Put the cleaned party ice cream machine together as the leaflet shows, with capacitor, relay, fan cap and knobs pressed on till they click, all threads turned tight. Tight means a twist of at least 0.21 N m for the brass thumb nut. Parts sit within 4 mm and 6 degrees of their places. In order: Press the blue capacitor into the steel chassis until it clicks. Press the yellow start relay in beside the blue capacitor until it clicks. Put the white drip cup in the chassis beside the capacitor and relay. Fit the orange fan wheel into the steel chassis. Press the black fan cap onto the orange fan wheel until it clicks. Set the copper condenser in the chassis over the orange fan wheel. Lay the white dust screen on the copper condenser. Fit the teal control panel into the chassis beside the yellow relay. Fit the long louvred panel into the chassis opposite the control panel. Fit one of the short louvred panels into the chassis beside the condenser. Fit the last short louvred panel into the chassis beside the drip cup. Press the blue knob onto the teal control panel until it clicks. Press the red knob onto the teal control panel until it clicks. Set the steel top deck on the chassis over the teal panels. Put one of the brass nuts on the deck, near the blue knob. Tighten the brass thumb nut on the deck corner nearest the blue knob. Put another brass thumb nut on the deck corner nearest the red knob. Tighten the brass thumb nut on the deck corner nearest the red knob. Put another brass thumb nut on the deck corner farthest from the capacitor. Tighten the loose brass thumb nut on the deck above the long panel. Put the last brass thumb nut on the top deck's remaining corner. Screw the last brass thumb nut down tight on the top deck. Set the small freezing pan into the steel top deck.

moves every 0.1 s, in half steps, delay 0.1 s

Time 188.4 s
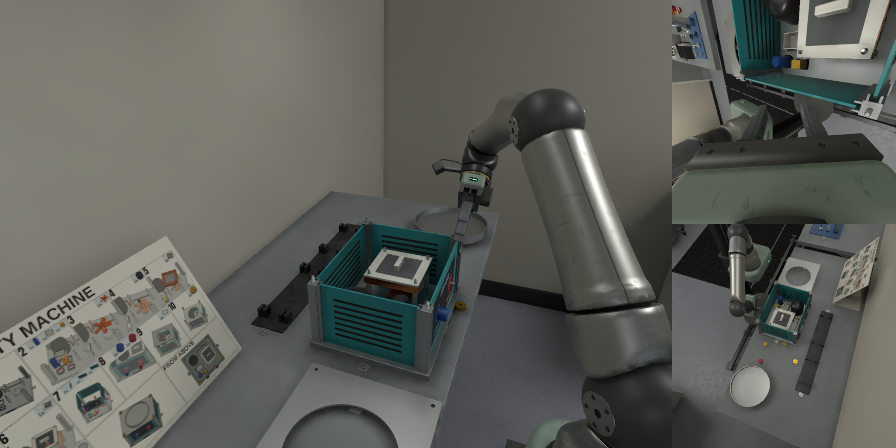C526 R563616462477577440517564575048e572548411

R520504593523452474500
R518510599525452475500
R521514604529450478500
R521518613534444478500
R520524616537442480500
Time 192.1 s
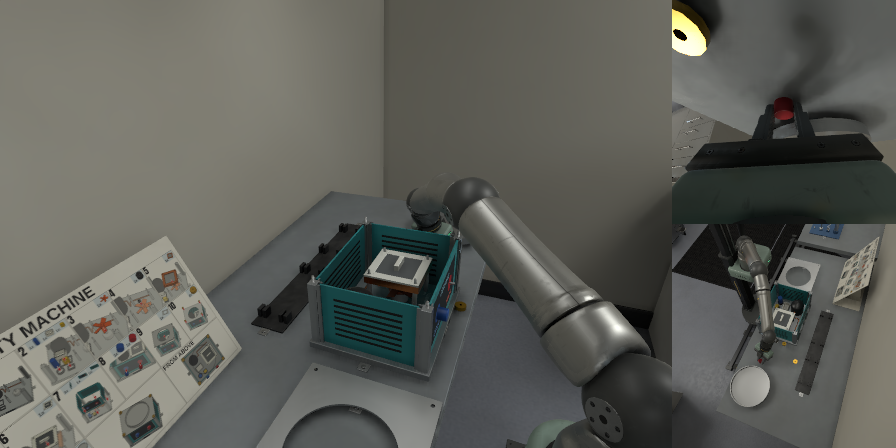C526 R572669532536587535429501571027e557584428

R500476500
R501448497
R501416497
R501390488495506503500
R502378474488514507500
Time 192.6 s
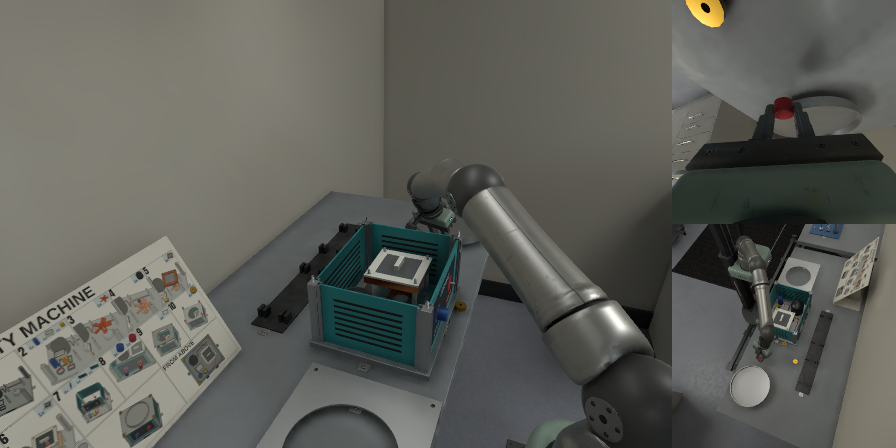C526 R572651530536587533430501572027e559574424

R504384460477528512500
R500398444466542520500
R499418430460550528500
R498436420460554532500
R497452413462554536500
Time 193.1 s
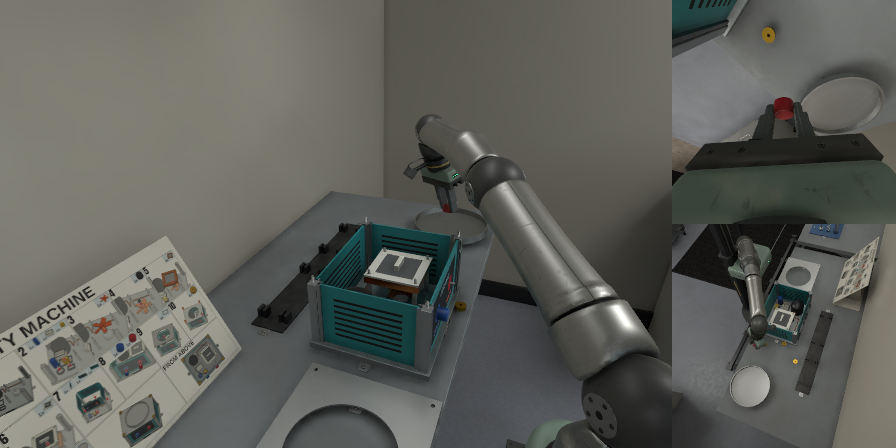C526 R572626517525597499457512589027e567574427

R496464407464552539500
R495470405470552541500
R493480404474550541500e541394445
R493490404479548543500e540396434
R494496404482548543500
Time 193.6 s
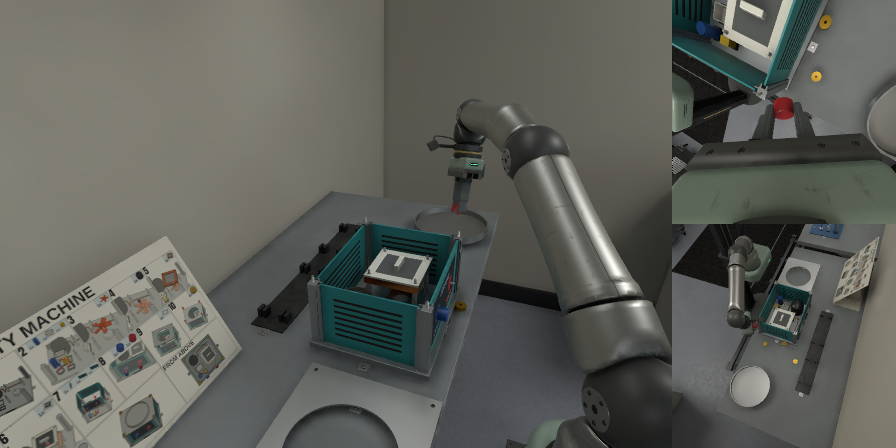C526 R571618489475592469498531595026e581554417

R494500408487548543500
R494506420490546541500
R495516426493546542500
R497528427497548545500
R497542429501550549500
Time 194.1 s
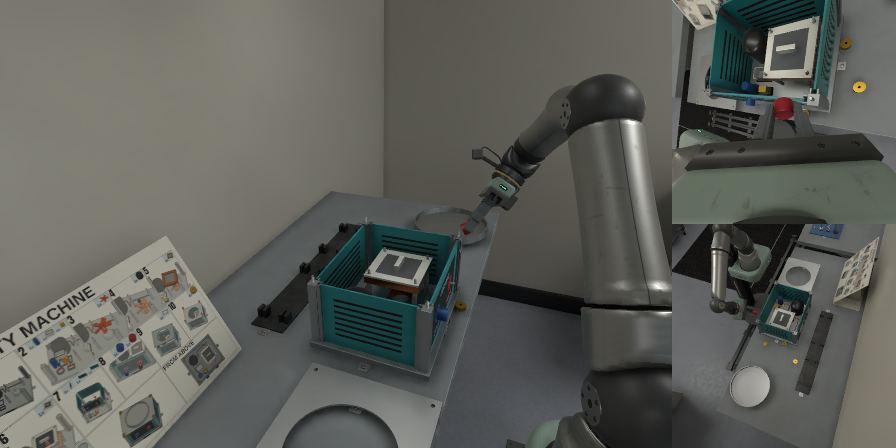C526 R570621466430570483523544587026e593536399

R499562437504552550500
R501584450506546542500
R503602462505530527500
R498602479502516512500
R487572498
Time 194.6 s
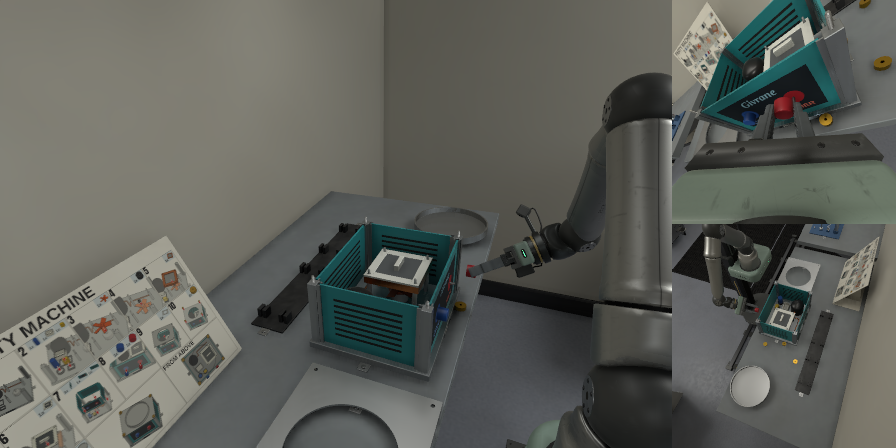C526 R569644454411543513536550578026e606541402

R479538507
R480516509
R488504507
R495500503
hold
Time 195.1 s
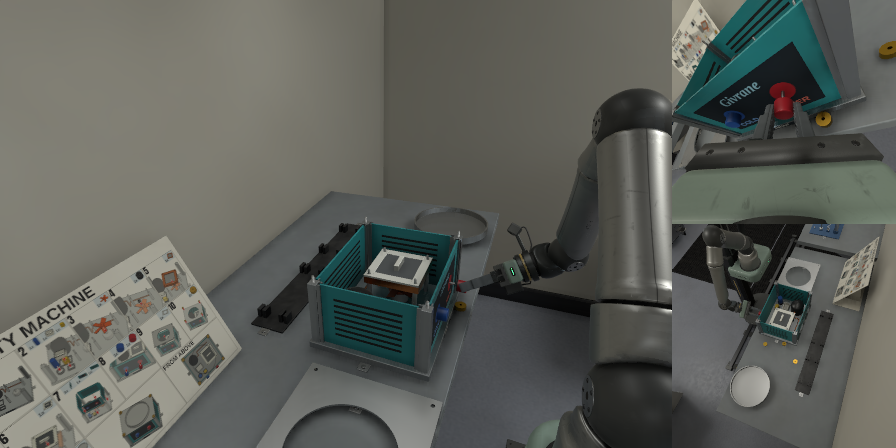C526 R565649456411543514537550578026e605544405

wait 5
R495498503
R491498505501500502500
R488500507
R489500506
R493500504
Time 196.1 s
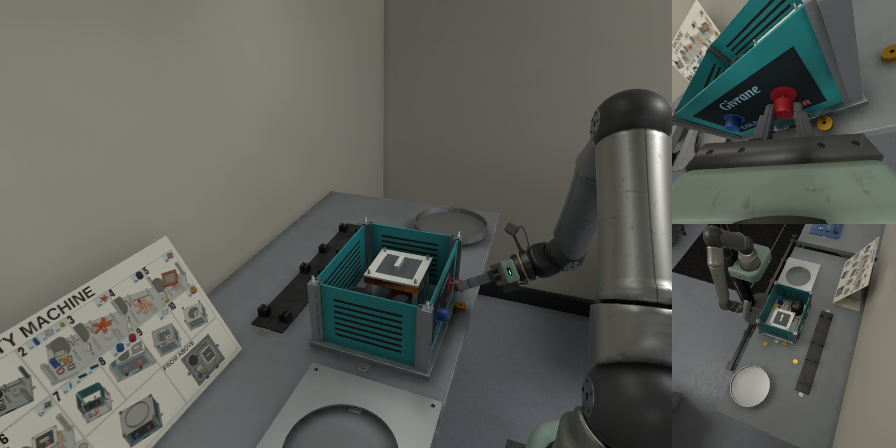C526 R563648457411542514536550578026e605544406

hold
hold
hold
R495500503
R489500506
R485502506
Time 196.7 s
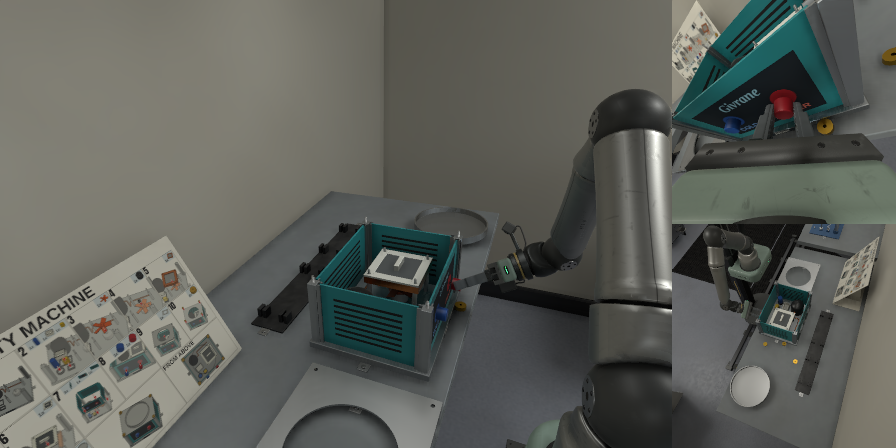C526 R562648457411543514536550578026e604545406

R487500505
hold
hold
hold
R500502500
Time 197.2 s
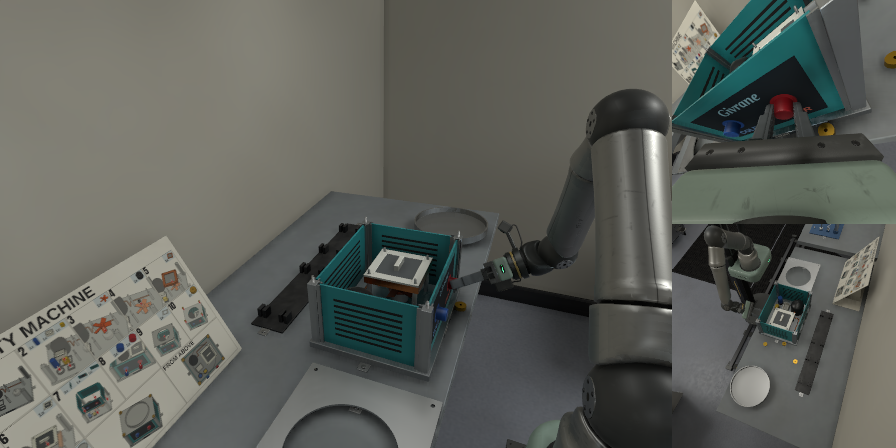C526 R561648458411543514536550578026e603544406

R505502497
R505502497500500500500
hold
hold
R502502499500500500514
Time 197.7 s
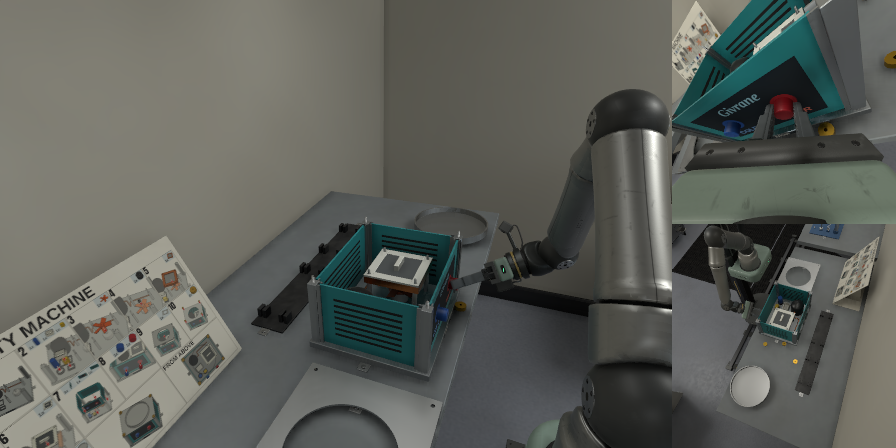C526 R561648458411543514536550579026e604545406

R500502500
R504502498
R509500495
R521500489
R527500486
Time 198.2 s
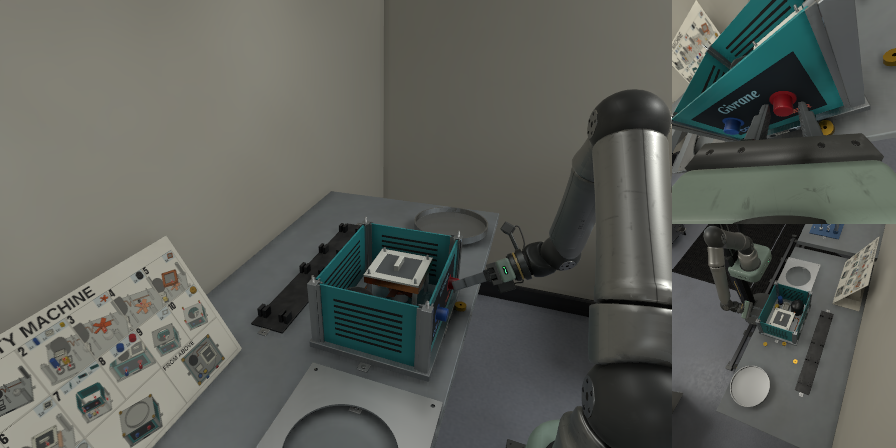C526 R563649457411543514536550579040e604545406

R524500490
R515500494
R507500496
hold
hold
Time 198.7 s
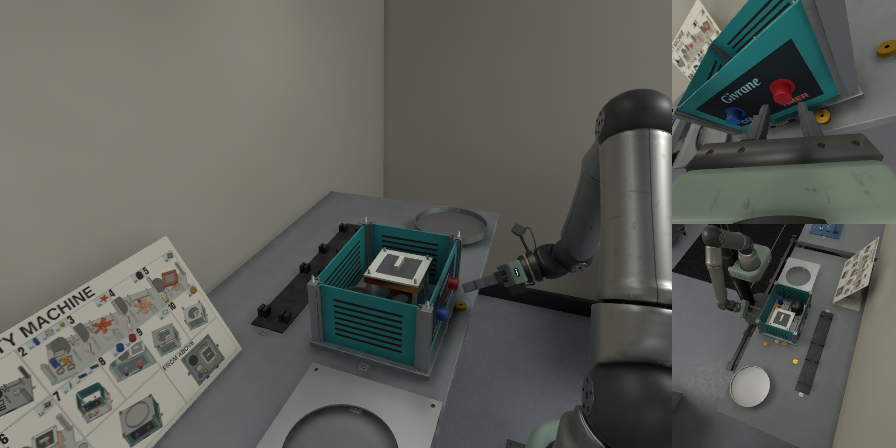C526 R567649455411543514536550578040e606544405

R500484500500500500540
R500466500500500500540
R500438500500500500530
R497412499499500498500
R490394489498496488500
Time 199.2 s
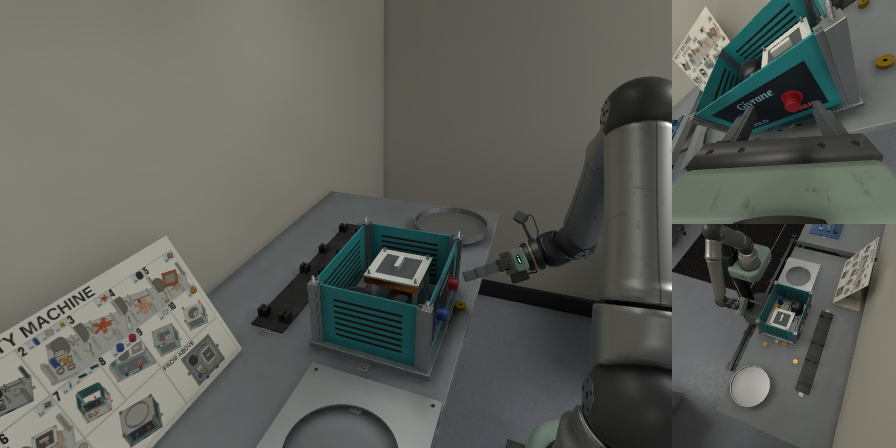C526 R567635455411543514536550578082e603536397

R479394477497492477500
R454412456497490468500
R433436438496488462500
R418466426495488460500
R413490421496490462500
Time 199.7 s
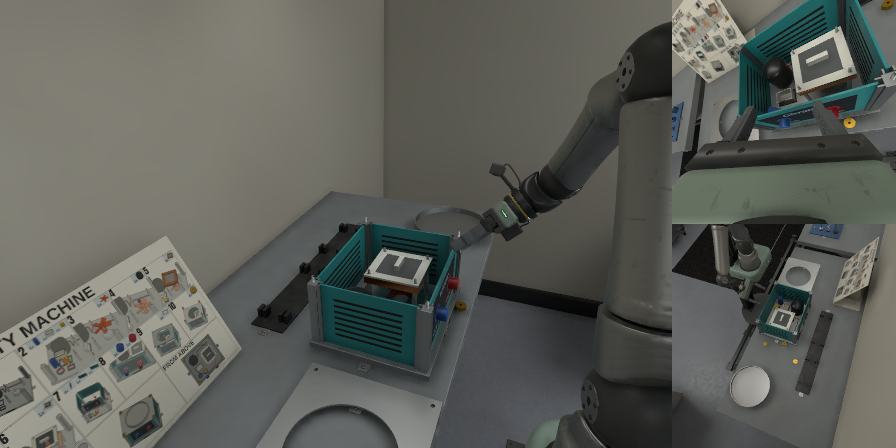C526 R553615441428569504544540581082e587519367

R411502418498490462500
R410506416498488462500
R411506418499488460500
R412506420499488460500
R412506420500490462500
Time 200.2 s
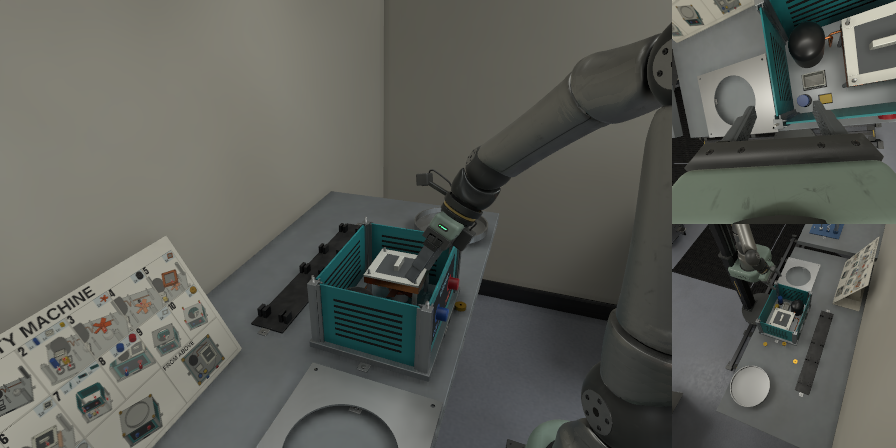C526 R529616418458591498547523585082e582516347

R413512421501490463500
R421536427502488461500
R432564436504488460500
R453592457505492466500
R475610475504494473500
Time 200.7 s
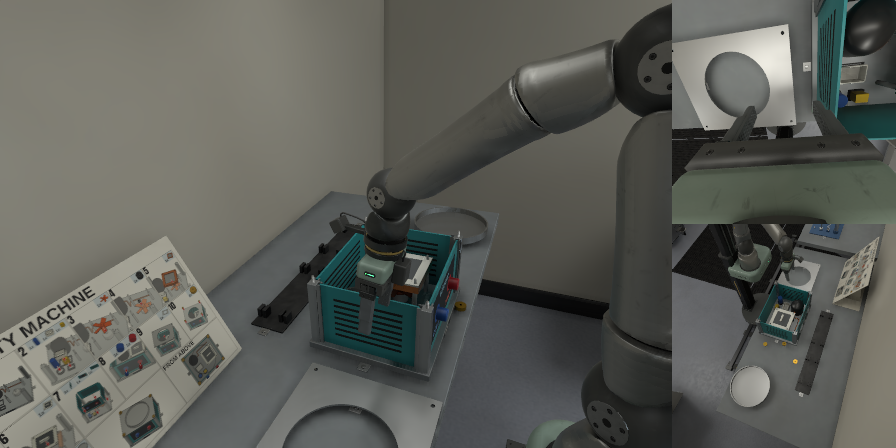C526 R509630399494600499543503590082e572518356

R490612489
R498602496
R504576498500500500500e466524552
R500552500
R500532500
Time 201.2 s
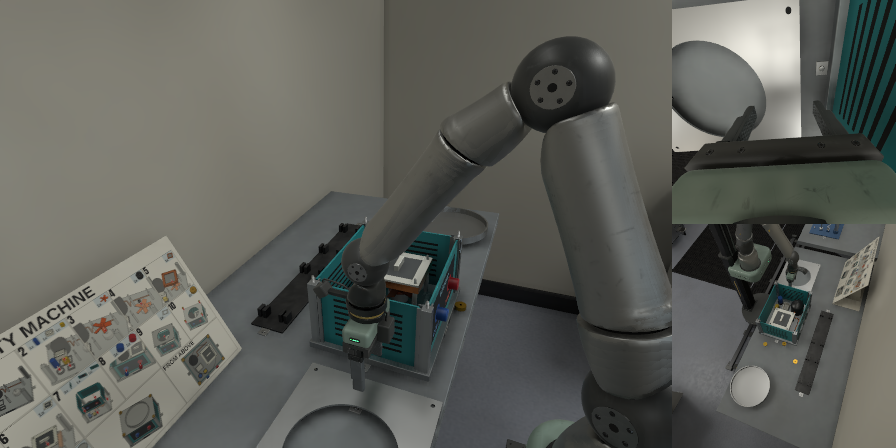C526 R508654398501600500541500591082e559525373

R503518501
hold
hold
hold
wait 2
R497506499
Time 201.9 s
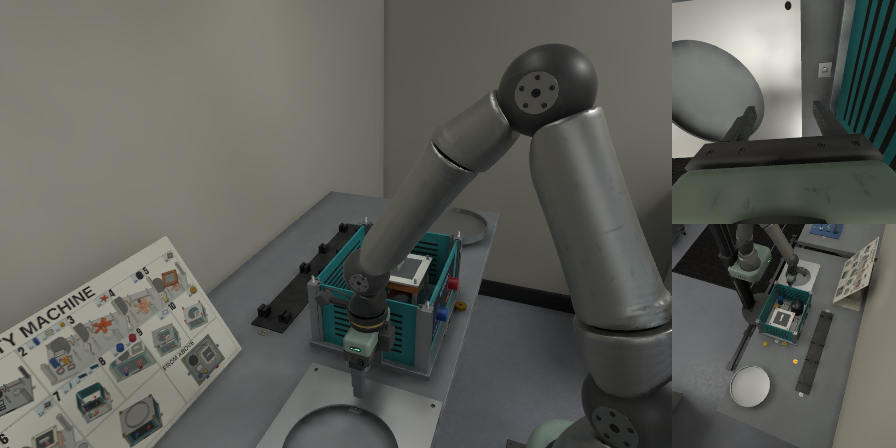C526 R508656398500600500541500591082e558526374

R496516497
R495528498
R497540499
R498542501
R500538500
